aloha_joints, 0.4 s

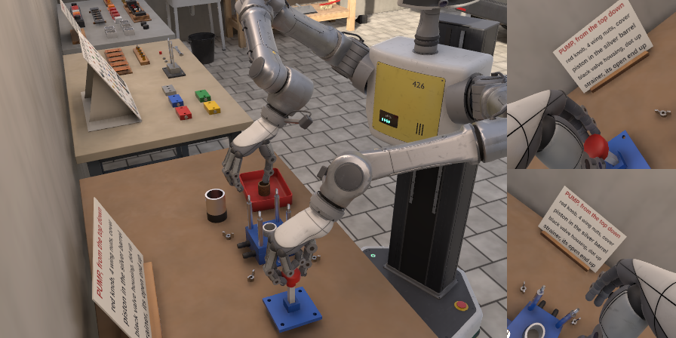R joints 122 39 -110 85 -90 69 -89, 671 -42 174, 0 0 -100, 92 -38 0, 50, tips 13 18 134, 25 83 136, 6 84 135, -11 85 131. L joints 98 58 -97 91 83 -43 39, 788 198 122, 0 0 -100, -93 37 0, 28, tips 15 -27 134, 26 -72 136, 7 -71 135, -11 -47 60. Torso joints 616. Camera 1304 718 785, -55 -66 -51, -75 66 -5
[1.705, 1.007, -1.688, 1.585, 1.457, -0.758, 0.682, 0.27, 0.015, -0.027, 0.134, 0.026, -0.072, 0.136, 0.007, -0.071, 0.135, -0.011, -0.047, 0.060, 2.135, 0.686, -1.912, 1.483, -1.563, 1.204, -1.551, 0.48, 0.013, 0.018, 0.134, 0.025, 0.083, 0.136, 0.006, 0.084, 0.135, -0.011, 0.085, 0.131, 0.616]

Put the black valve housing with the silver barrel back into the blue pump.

[1.704, 1.008, -1.688, 1.585, 1.457, -0.757, 0.681, 0.12, 0.014, -0.061, 0.121, 0.023, -0.053, 0.129, 0.006, -0.056, 0.129, -0.011, -0.047, 0.060, 2.126, 0.905, -1.977, 1.647, -1.634, 1.126, -1.597, 0.48, 0.014, 0.018, 0.134, 0.025, 0.084, 0.135, 0.006, 0.084, 0.135, -0.011, 0.085, 0.131, 0.616]
